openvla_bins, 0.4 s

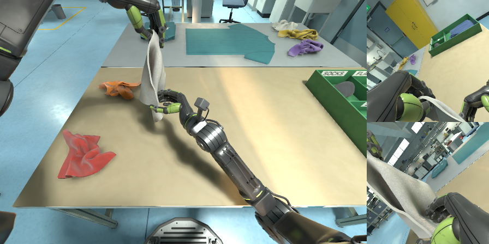R -90 -71 515, -96 -14 23, 25 -73 63, 45, tips 15 17 124, 21 77 125, 4 77 125, -12 78 121, -28 79 109. L -76 -212 413, 19 58 79, -92 39 -6, 0, tips 17 -50 121, 23 -59 127, 3 -53 124, -13 -50 122, -27 -52 109. Base. Head 0 50. Camera 1333, 0 -64 -77

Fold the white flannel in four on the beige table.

128 128 128 128 128 128 121 128 128 128 128 128 128 128 128 128 128 128 128 128 128 128 128 128 128 128 128 128 2 128 128 128 128 128 128 128 128 128 128 128 128 128 128 128 128 128 128 128 128
